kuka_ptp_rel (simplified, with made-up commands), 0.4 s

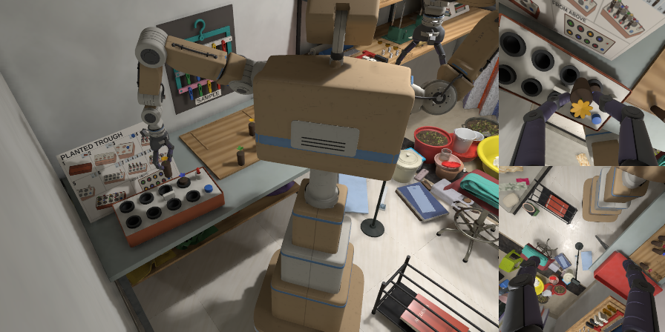R joints 153 33 -113 115 -84 52 74, 291 -251 528, 0 0 -100, 0 100 0, 126, tips 0 -74 146, 0 74 147. L joints 35 126 -116 110 -13 9 -116, -54 614 198, 0 0 -100, 99 -15 0, 31, tips 0 23 146, 0 -24 146. Torso joints 660. Base. Camera -975 -89 1127, 70 27 -66, 31 -95 -5

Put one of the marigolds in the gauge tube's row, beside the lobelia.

R: PTP_REL {A1 -0.01, A2 0.06, A3 -0.06, A4 -0.01, A5 -0.02, A6 -0.03, A7 -0.09}
L: PTP_REL {A1 5.52, A2 -4.65, A3 -11.76, A4 -7.31, A5 6.51, A6 1.68, A7 -2.88}
L: GRIP(15.9)
